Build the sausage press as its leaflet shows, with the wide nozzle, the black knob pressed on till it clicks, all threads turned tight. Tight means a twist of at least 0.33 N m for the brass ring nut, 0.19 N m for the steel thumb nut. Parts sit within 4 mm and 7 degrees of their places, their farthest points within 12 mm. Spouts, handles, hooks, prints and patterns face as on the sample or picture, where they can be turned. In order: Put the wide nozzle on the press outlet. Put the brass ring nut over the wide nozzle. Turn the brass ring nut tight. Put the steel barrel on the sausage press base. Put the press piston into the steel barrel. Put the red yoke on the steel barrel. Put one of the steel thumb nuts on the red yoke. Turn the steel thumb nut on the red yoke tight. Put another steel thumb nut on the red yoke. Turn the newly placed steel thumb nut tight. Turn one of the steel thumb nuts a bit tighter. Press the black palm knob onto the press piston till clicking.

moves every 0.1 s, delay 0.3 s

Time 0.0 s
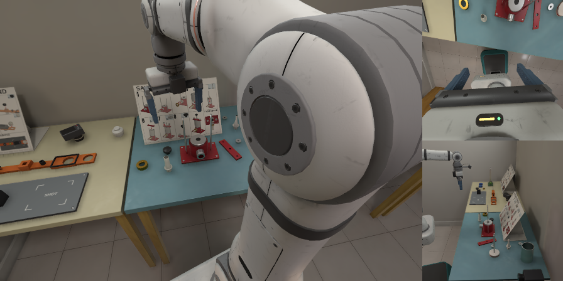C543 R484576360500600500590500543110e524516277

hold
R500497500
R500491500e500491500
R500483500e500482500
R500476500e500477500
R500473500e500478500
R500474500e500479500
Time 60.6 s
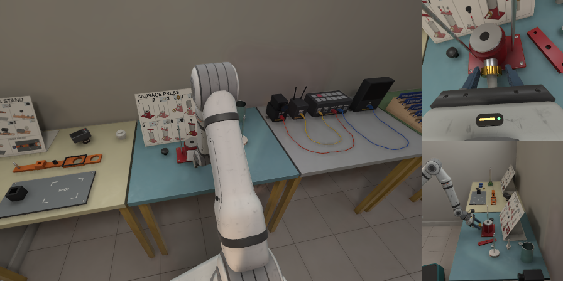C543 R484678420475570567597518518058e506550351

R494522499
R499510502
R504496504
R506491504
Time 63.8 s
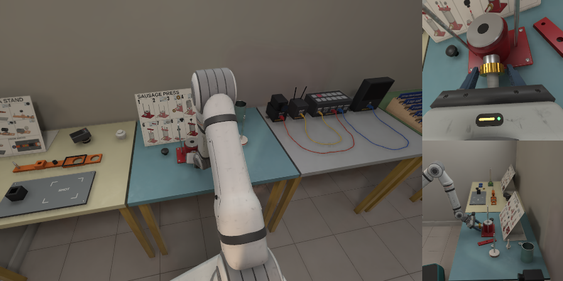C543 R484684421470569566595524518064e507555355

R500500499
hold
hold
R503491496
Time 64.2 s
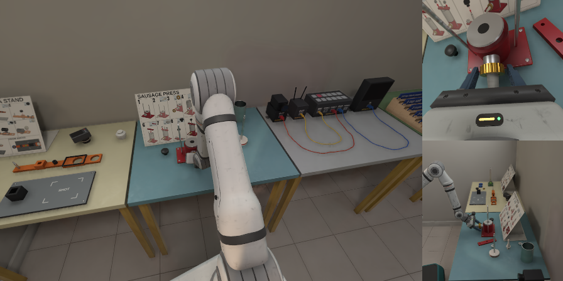C543 R484684421472569566596522518064e506555354

R506480492500500499540
R508466489499499498540
R507457489499499496540
R505451493498498492540
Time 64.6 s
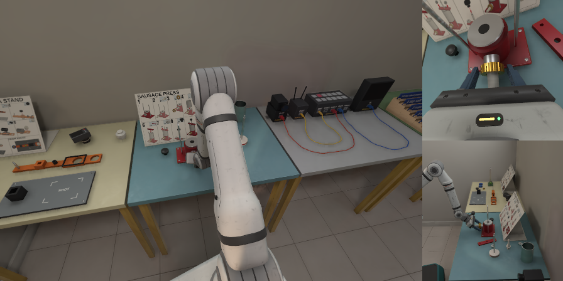C543 R485680419472570566596521518064e507552352

R502449497497497490533
R501448500497497490500
R501447500497497490500
R501447500497497491500
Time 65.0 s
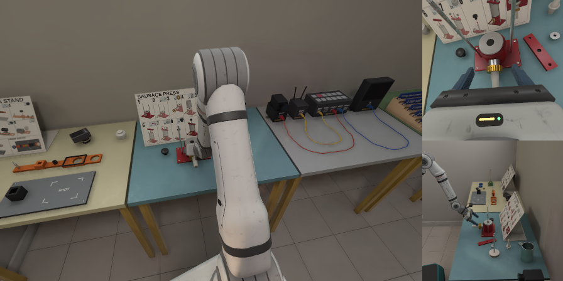C543 R487661416477574563597512520095e510536336

R501449502496497491500
R501454513494498491500
R500461525491498491500
R499476537490498492500
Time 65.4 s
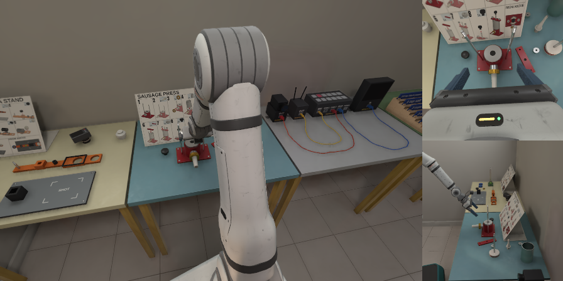C543 R488639416485579559597500524110e513526319

R499492545489498493500
R499505549488498494500
R498513548487498495500
R498519540488498495500
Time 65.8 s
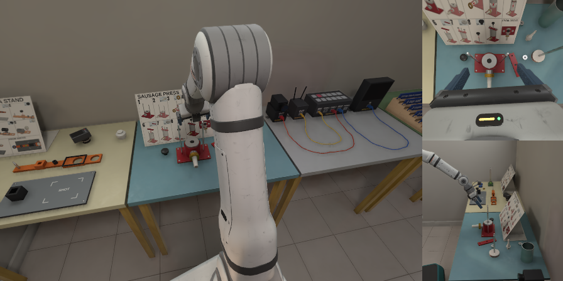C543 R488627430493588547596492528110e511529325

R499523531489498496500
R500519520492499498500
R500513512495499499500
R500505505
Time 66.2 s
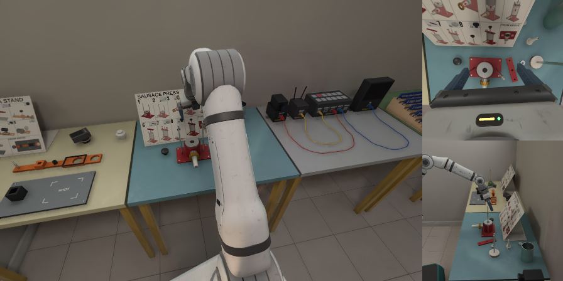C543 R487635447499596530594491532110e507545345

hold
hold
hold
B500500499
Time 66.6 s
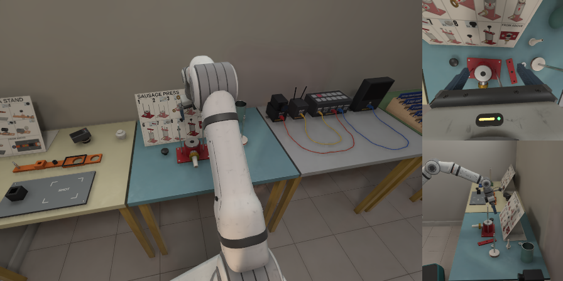C543 R487638450499597525594492533110e507550351

B500500491
B500500475
R501499500 B500500454
R503500501 B500499436
B500498422
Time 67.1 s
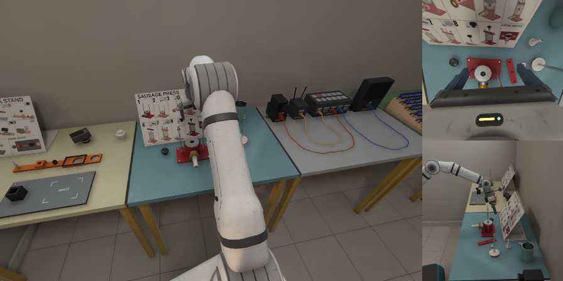C543 R487638450499597525594492533110e507550351

R502500500 B500497412
B500495412
R500500500500501500500 B500493417
B501491431
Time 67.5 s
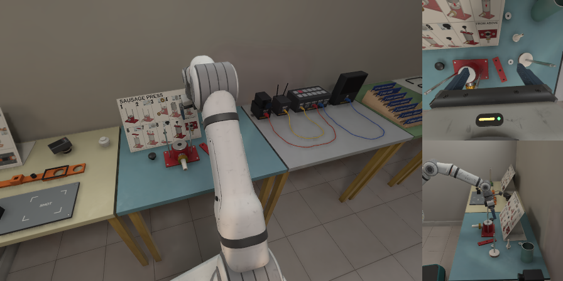C543 R488638450499597525594492533110e509550351

B501489450
R499500499 B501488471
R498499499500499500500 B504486487
R497500499 B511485494
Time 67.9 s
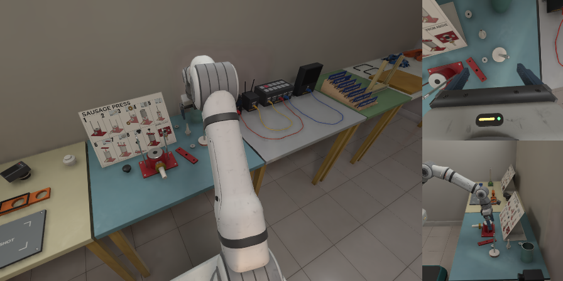C543 R488638450499597525594492532110e508550351

B519485501
B527486510
B533486516
B538487518
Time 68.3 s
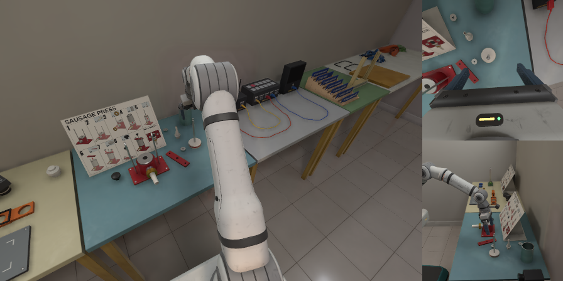C543 R487638450499597525594492533110e506550352

B542487518
B546488518
B547488518
B546489519
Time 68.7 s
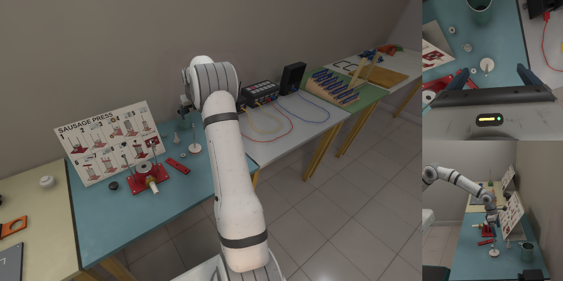C543 R487638450499597525594492533110e506550353

B544490519
B540490519
B535490519
R500499499 B529491519
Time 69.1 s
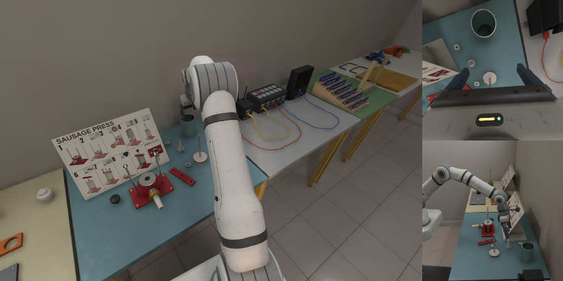C543 R487638450499597525594492533110e506550352

B522491520
B514491520
hold
hold
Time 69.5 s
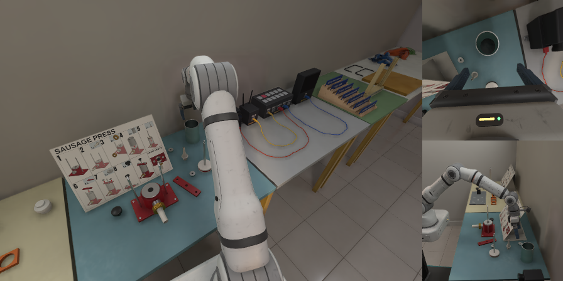C543 R487638450499597525594492533110e506550351

hold
hold
hold
hold
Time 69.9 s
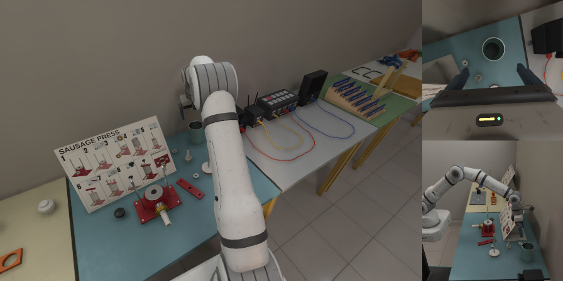C543 R487638450499597525594492533110e507550351

hold
hold
R500505503497499499500 B500500500
R501511508494498499500
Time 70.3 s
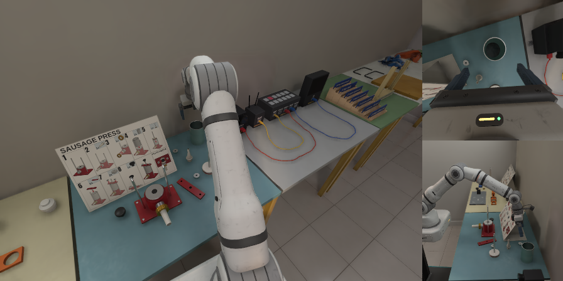C543 R487638450499597525594492533110e507550351

R501519515489497498500
R500525519486496498500
R500527520487495499500
R501523518490495500500
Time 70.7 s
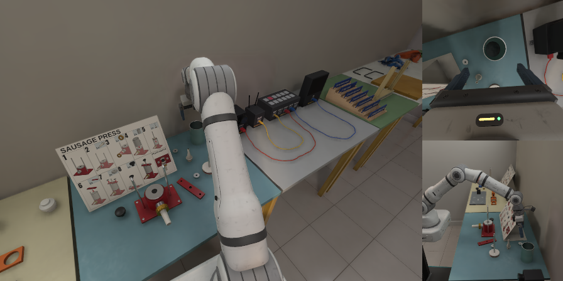C543 R487641453500598519593493535110e506559357

R501515513494496500500
R500509508497498500500
R500504504499499501500
hold
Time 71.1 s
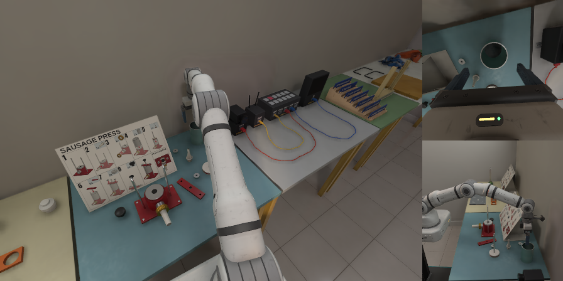C543 R487651460501600502591499543110e505583370

R500500500500500500500
hold
hold
R500509500
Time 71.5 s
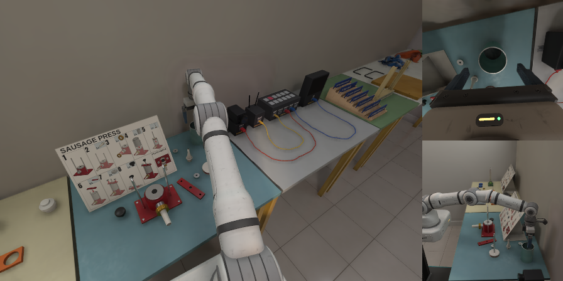C543 R488653462500600500590500544110e505588371

R500521501
R500532501
R500536501
R501530500
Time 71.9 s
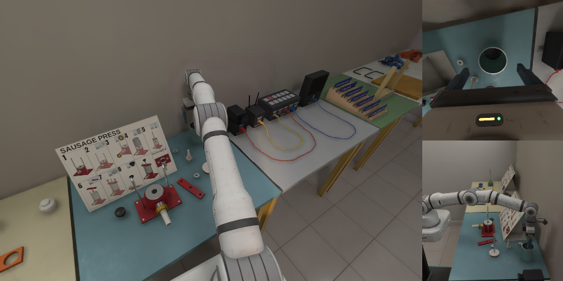C543 R487656462500600500590500544110e505589372

R500520501
R500510500
R500503500
hold
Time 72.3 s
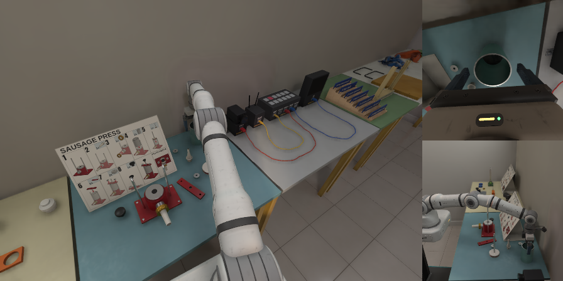C543 R488669462500600500590500544110e505595373

R500499500500500500460
R500500500500500500460
R500500499500500500460
R500499499500500500460
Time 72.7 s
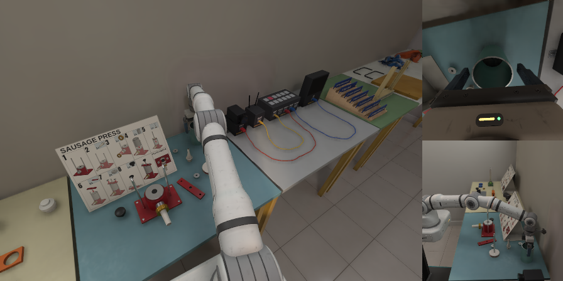C543 R487670462500600500590500544110e505595373

R500499500501500500460
R500499500501500500460
R500500500500500500490
R500500500500500500490
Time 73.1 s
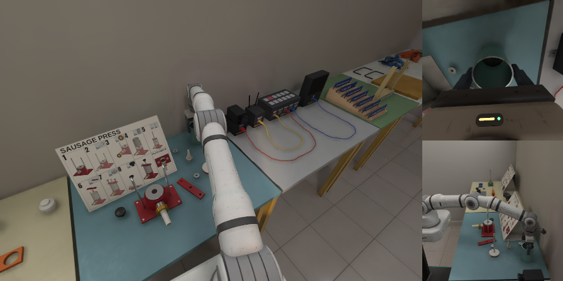C543 R487670462500600500590500544080e505594373

R500500500500500500490
hold
hold
hold
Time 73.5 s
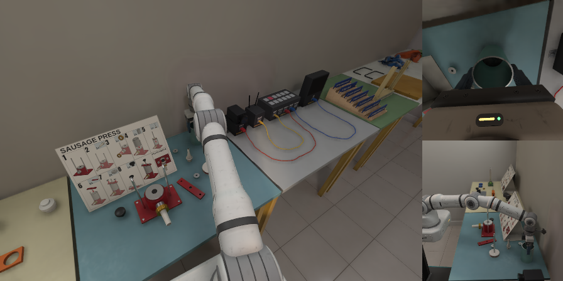C543 R487670462500600500590500544080e505595373

hold
R500488499
R500475496500501500500
R498462484498505500500
R497457470496508499500
